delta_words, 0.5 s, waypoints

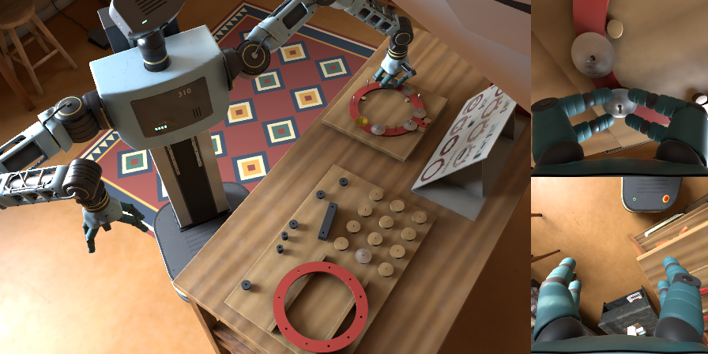R -438 1033 597, 0 100 0, 92 0 39, 112, tips 19 -66 131, 19 66 131, -19 66 131, -19 -66 131. L 338 1219 1235, 0 100 0, -88 0 -47, 16, tips 18 17 108, 19 -16 108, -19 -14 108, -19 15 108. Base. Camera 1248, -6 81 58, 100 7 0

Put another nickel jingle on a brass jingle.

R right 0t500500500r500500500 L down 2 tipaway 0 open 11t500506501i500493501m500492501r500508501 B500500500
